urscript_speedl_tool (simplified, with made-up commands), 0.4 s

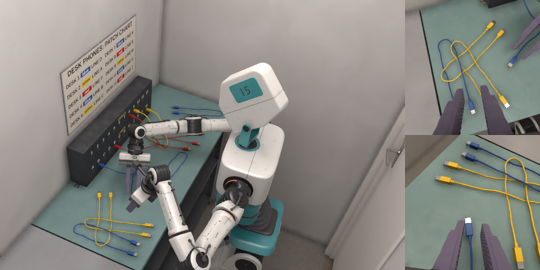R -134 1408 1189, 1 81 -58, -100 0 -2, 28. L -111 1266 1002, -35 91 20, 50 1 86, 28. Camera 1472, 8 66 75, 99 -12 0

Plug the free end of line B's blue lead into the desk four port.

right: speedl(in_tool([-0.002, -0.005, 0.015, 0.03, -0.01, -0.03]), a=5)
right: rq_move(199)
left: speedl(in_tool([0.000, 0.000, 0.000, 0.00, 0.00, 0.00]), a=5)
left: rq_move(199)
